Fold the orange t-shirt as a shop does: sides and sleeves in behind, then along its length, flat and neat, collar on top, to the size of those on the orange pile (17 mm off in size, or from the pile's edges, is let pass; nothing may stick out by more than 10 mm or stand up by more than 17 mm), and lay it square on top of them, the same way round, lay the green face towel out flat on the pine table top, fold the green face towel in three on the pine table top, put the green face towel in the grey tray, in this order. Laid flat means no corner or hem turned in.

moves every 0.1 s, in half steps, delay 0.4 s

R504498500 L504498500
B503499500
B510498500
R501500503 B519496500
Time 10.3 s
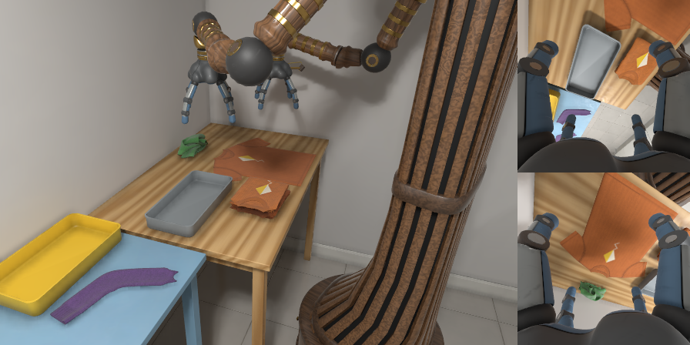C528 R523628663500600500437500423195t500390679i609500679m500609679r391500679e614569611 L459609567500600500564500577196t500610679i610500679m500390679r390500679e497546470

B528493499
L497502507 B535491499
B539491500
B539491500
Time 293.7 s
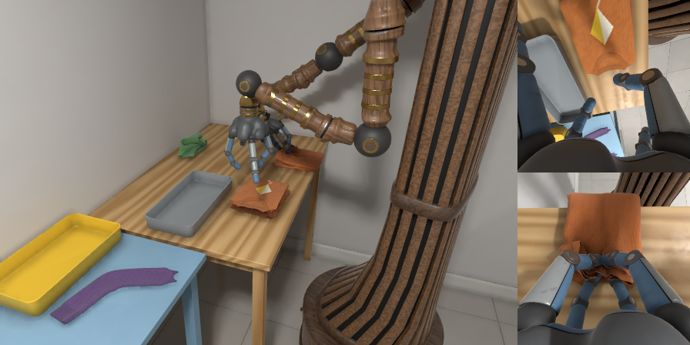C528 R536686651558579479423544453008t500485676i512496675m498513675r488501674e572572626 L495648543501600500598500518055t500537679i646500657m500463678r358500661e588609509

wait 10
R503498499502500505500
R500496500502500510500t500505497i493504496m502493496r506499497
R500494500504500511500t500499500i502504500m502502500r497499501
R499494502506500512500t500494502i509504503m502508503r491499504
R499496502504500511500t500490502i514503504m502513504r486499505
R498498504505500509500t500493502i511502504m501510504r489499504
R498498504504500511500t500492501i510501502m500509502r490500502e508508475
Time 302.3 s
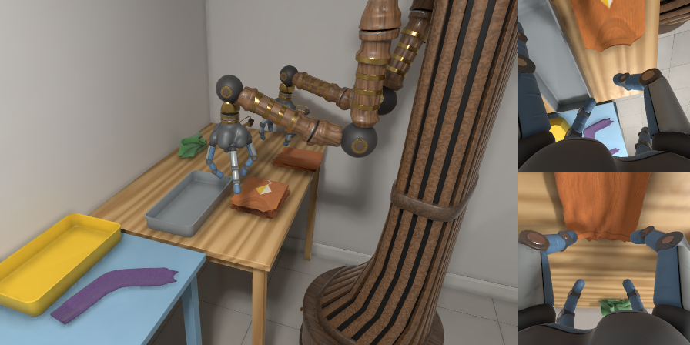C528 R527666654488599505410491457130t500425679i575500679m500575679r425500679e619603585 L481648527501600500598499518055t500537679i646500657m500463678r358500661e578610509

R526496492500500504500e572514577 L498498495
R525494494500500504500t500501500i499500500e576508601 L498498495
R519490498502500505500t500503500i496500500m500496500r504500500e570498609 L498498495
R521494497499500506500t500501500i499500500m500499500r501500500e565490609 L496498494
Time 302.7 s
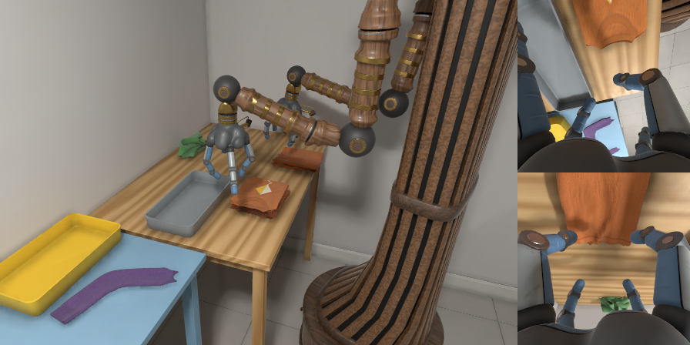C528 R532665652483598507410488457130t500425679i575500679m500575679r425500679e632607593 L479648525501600500598499518055t500537679i646500657m500463678r358500661e577610510

R527496491497498505500e560484598 L495498493
R528498489500498504500e550486566 L495498491
R528496489500500504500r499500500 L495498491
R525496490499500506500 L495498491
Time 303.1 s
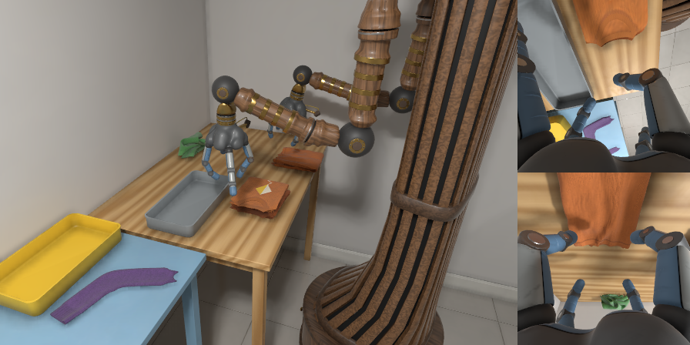C528 R536663651480598509411486457129t500426679i574500679m500574679r426500679e649609614 L478648524501600500598499518055t500537679i646500657m500463678r358500661e576610510

R524496492500500504500 L495498491
R537494489503500508500 L492500489
R559492479505500513500 L485500481
R572492475505498518500 L479498474
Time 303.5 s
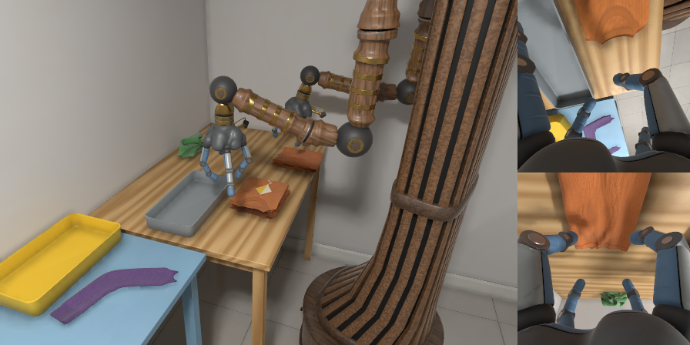C528 R540663649477597510411483457127t500426679i574500679m500573679r427500679e661606631 L476648522501600500598499518055t500537679i646500657m500463678r358500661e574610510

R570494474505498518500 L478496472
R565500476506500520500t500501500i500500499e596454531 L478496472
R561504479507500523500 L477500474
R560510478507498523500 L477500474
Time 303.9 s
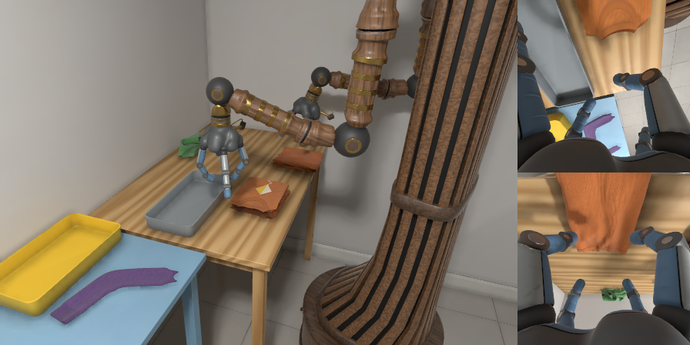C528 R549661646469594512413477457128t500426679i574500679m500573679r426500679e675601639 L473648519501600500598499518055t500537679i646500657m500463678r358500661e572610509

R560518478508500524500 L475498473
R560522478508500524500t500502500i497500501m500497500r503500500 L478498472
R560526478508498526500t500505499i492500500m500492499r508500499 L478498472
R554530480508500526500t500500499i499500501m500499500r501500500e570470443 L477498474
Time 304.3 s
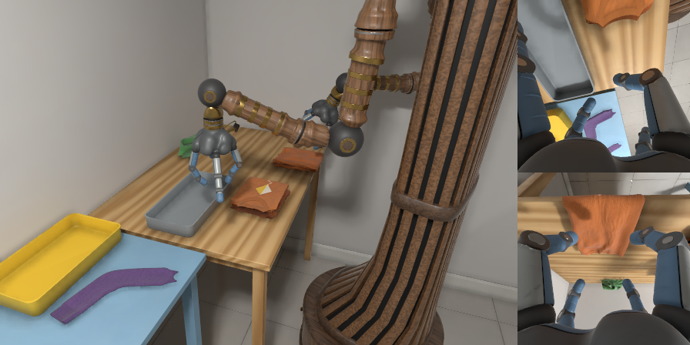C528 R563661641454587517418466455127t500427679i573500679m500573679r426500679e697591646 L468648513501600500598499518055t500537679i646500657m500463678r358500661e567609509

R551534482508500524500t500499500i502500500m500502500 L479500474
R543534485509500522500e548488410 L477500474
R535532488508500524500e535496404 L477500474
R523528489507500521500i500499500m500500499e520502408 L482498478
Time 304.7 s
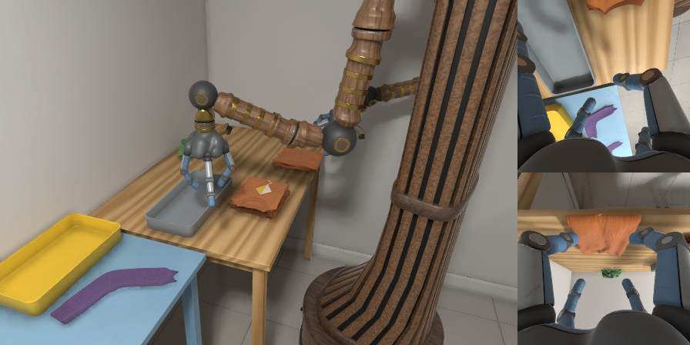C528 R575665637439576522425454452122t500429679i571500679m500571679r429500679e716583639 L463648507501600500598499518055t500537679i646500657m500463678r358500661e562609509

R515522492506498514500m500499500e507506421 L487498485
R508516497504498511500i499500500e499506424 L491500487
R506514501504500511500e492508410 L492498489
R506514501505500509500e484510395 L492498489
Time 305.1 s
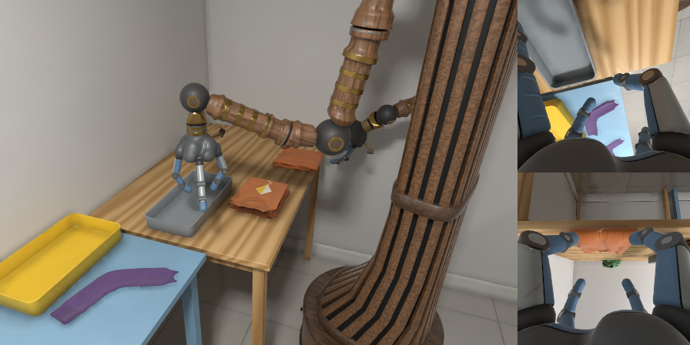C528 R584672634426562527434444449124t500428679i572500679m500572679r428500679e727580619 L458648502501600500598499518055t500537679i646500657m500463678r358500661e556608508

R505514498503500508500 L493498488
R504512497m500501500 L493498488
R503514499502500505500 L494498488
R504516500501500507500t500501500i499500500m500498500r501500500 L494498490
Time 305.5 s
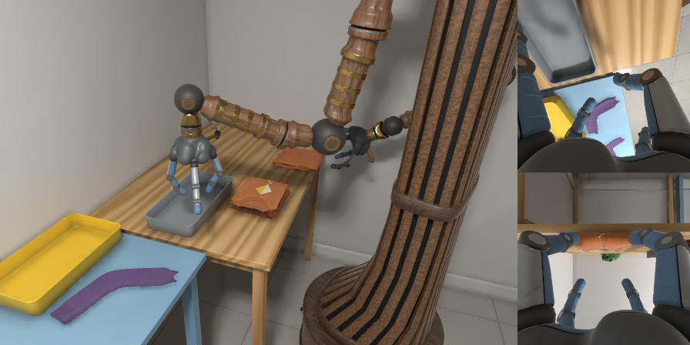C528 R586676633420553529441440446124t500428679i572500679m500571679r428500679e727581600 L455648499501600500598499518055t500537679i646500657m500463678r358500661e554607508

R504520500503500508500m500499500 L491498487
R504522500505500509500e442514432 L488498483
R504526502504500511500e446516456 L487498485
R504528502502500510500e444516464 L487498485
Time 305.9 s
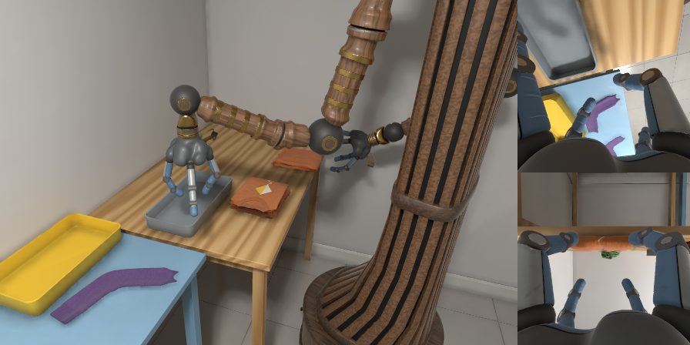C528 R586679632418550529443439445124t500428679i572500679m500571679r428500679e721583578 L453648496501600500598499518055t500537679i646500657m500463678r358500661e552607507

R504528502502500510500e447516472 L487498485
R504526502505500509500t500501500i499500500r501500500e454516485 L489498486
R504524500503500508500t500503500i496500500m500495500r505500500e463514493 L489496486
R503522499503500508500t500501500i499500500m500500499r501500500 L491496487
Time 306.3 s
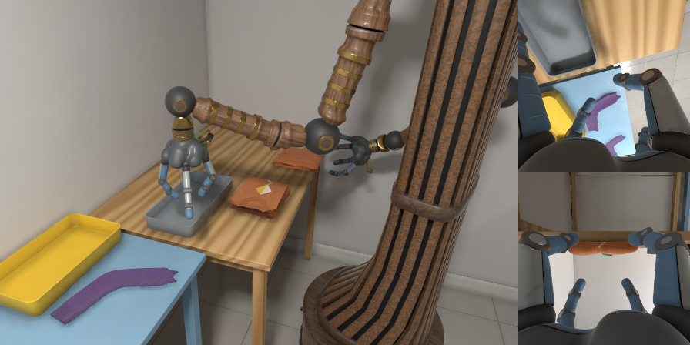C528 R586684632415542531448436444122t500429679i571500679m500571679r429500679e707587560 L450648493501600500598499518055t500537679i646500657m500463678r358500661e549606507

R504522500503500508500m500501500 L494498488
R504518502502500505500m500502500e485512513 L494498490
R502512501501500503500e498508514 L496498494
Re501504507
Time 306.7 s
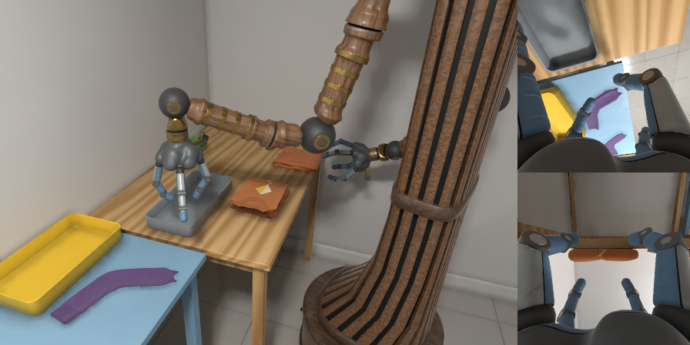C528 R586690632412535532453434442121t500430679i570500679m500570679r430500679e696590556 L446648489501600500598499518055t500537679i646500657m500463678r358500661e545605506

hold
L502496501
hold
hold
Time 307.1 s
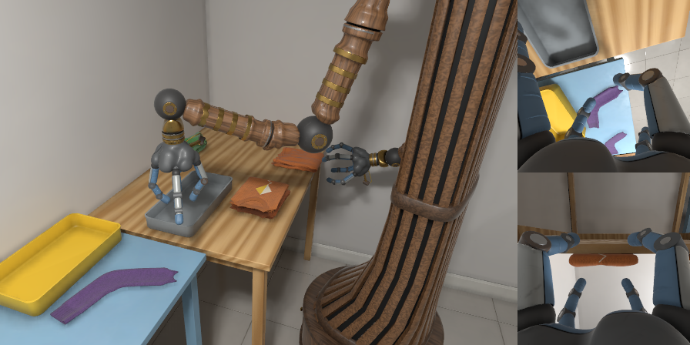C528 R586693632411531533455433441120t500430679i570500679m500570679r430500679e692593557 L445648487501600500598499518055t500537679i646500657m500463678r358500661e543604505

hold
L505498503
hold
hold
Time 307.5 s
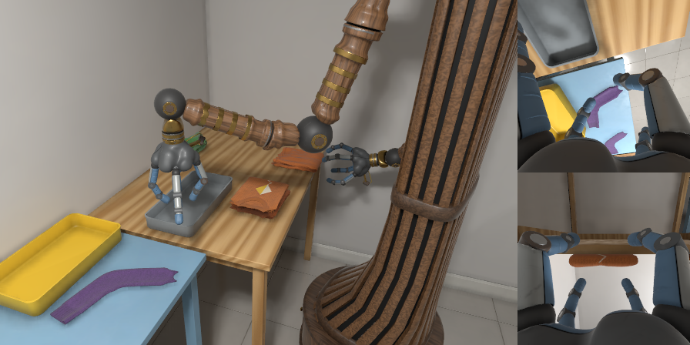C528 R586693632411531533455433441120t500430679i570500679m500570679r430500679e692593557 L445648487500600500598500518055t500537679i646500657m500463678r358500661e543604505

hold
R496500503
R490500506
R485498508
R480498508
R479500507
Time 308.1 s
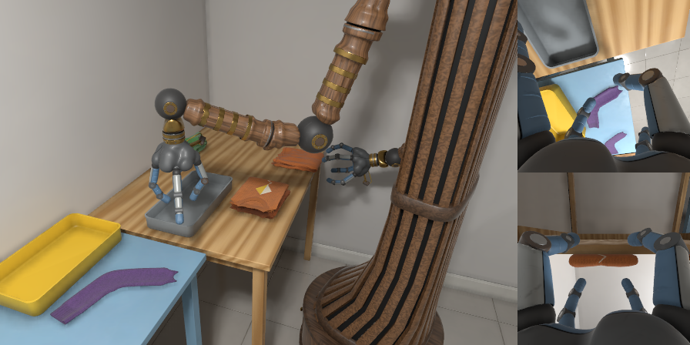C528 R586693632411531533455433441120t500430679i570500679m500570679r430500679e692593557 L445648487500600500598500518055t500537679i646500657m500463678r358500661e544605505

R478502509
R477502511
R475500510
R476502508
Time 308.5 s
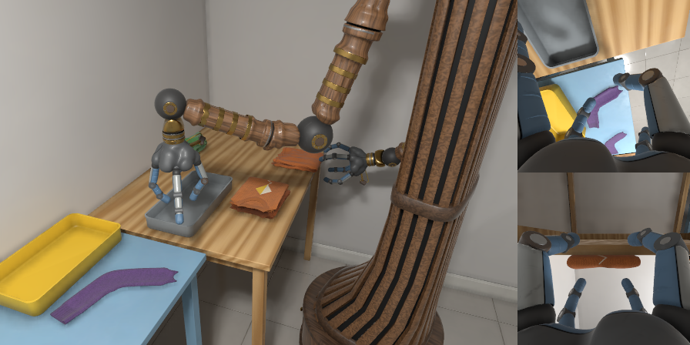C528 R583693634411531533455433441120t500430679i570500679m500570679r430500679e691594559 L445648487501600500598500518055t500537679i646500657m500463678r358500661e543605505

R476502508
R477502511
R477504511
R476508508
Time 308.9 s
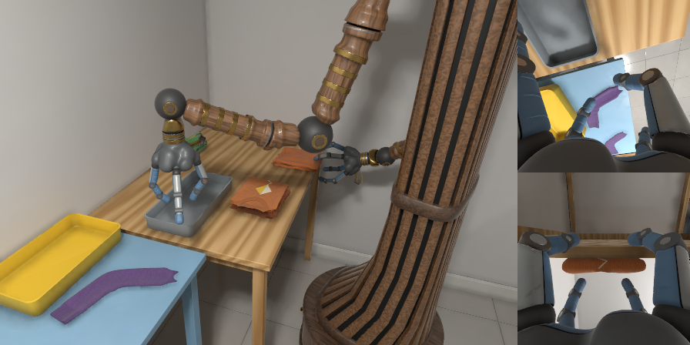C528 R578694636411531533455433441120t500430679i570500679m500570679r430500679e688596562 L445648487500600500598500518055t500537679i646500657m500463678r358500661e543605505

R478510509
R485516508
R490518506
R496518503
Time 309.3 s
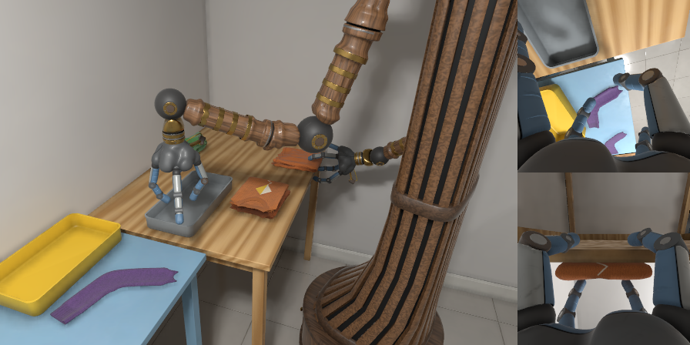C528 R571695638411531533455433441120t500430679i570500679m500570679r430500679e685598564 L445648487500600500598500518055t500537679i646500657m500463678r358500661e544605505

R500518500
R501518498
R502514501e498506517
R502508501
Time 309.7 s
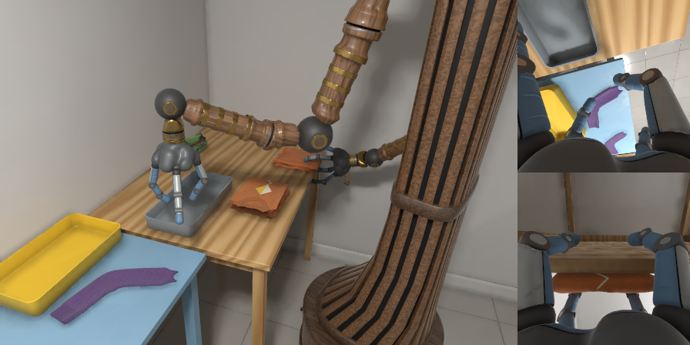C528 R567698640411531533455433441120t500430679i570500679m500570679r430500679e680601567 L445648487501600500598500518055t500537679i646500657m500463678r358500661e544605505

hold
hold
hold
hold
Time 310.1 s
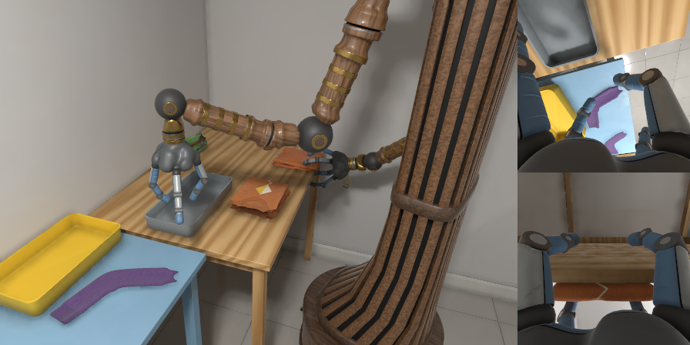C528 R566702640410530533456433441121t500430679i570500679m500570679r430500679e678602570 L445648487501600500598500518055t500537679i646500657m500463678r358500661e544605505

Rm501499500
R502504501
R503506499
R502506501r501499500
R502506501m501498500
hold
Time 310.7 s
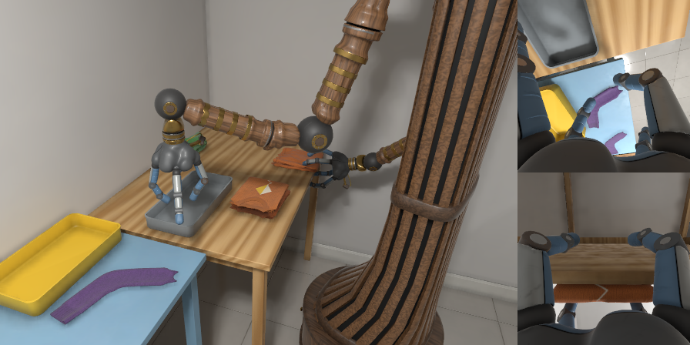C528 R566702640411531533455433441121t500430679i570500679m500571679r430500679e679602570 L445648487501600500598500518055t500537679i646500657m500463678r358500661e544604505

R503504499m502497500
Rr502498500
Rr503498500
Rm503496500
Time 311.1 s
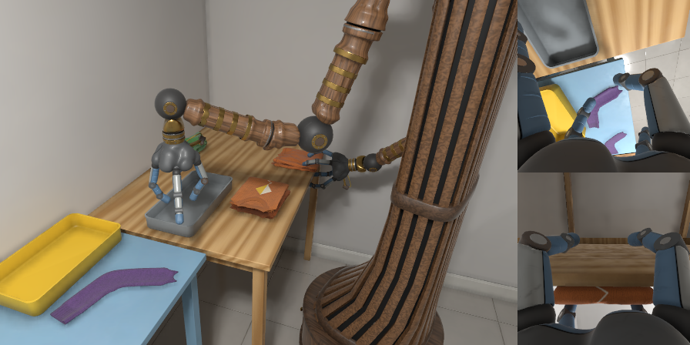C528 R566703640410530533456433441122t500430679i570500679m499572679r429501679e678602571 L445648487500600500598500518055t500537679i646500657m500463678r358500661e544604505

Rr504497500
Rm504496500
hold
Rm504495500
Rr504497500
hold
Rr505496500
Rm504495500
Rm504494500
hold
Rr505497499
R504504500
R507504499
R511504496m504494500
R513504495
R516504494
R516504494r504496500
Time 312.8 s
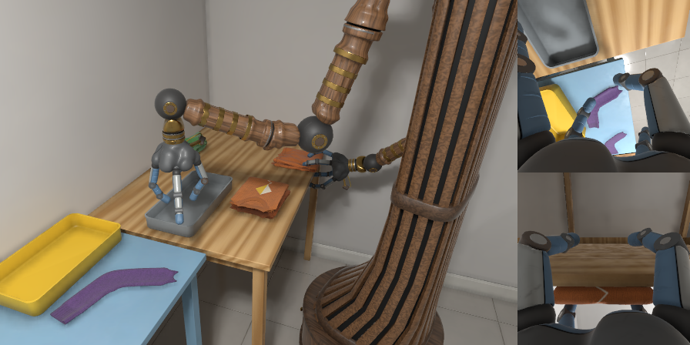C528 R566703640410530533456433441121t500430679i570500679m500571679r430500679e677602571 L445648487500600500598500518055t500537679i646500657m500463678r358500661e544604505

R517504493
R517504493
R519504493
R518504495r505497500
